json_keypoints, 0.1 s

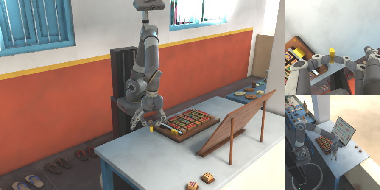R 493 -159 977, -1 -4 -100, -47 -88 4, 7, tips 0 -18 158, 30 103 172, 0 13 161, -30 104 172. Base. Camera 1573 -843 1652, -80 47 -36, 51 86 -2
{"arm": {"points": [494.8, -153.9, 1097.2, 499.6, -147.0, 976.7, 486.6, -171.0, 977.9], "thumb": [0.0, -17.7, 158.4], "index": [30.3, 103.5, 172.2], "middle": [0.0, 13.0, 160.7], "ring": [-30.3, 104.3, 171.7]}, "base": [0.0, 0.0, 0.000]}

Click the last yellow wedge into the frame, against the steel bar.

{"arm": {"points": [472.2, -108.1, 1097.2, 472.9, -103.3, 976.9, 468.7, -122.9, 977.8], "thumb": [0.0, -7.7, 152.4], "index": [30.3, 98.8, 174.2], "middle": [0.0, -1.5, 152.2], "ring": [-30.3, 99.3, 174.2]}, "base": [-0.1, 0.0, 0.000]}
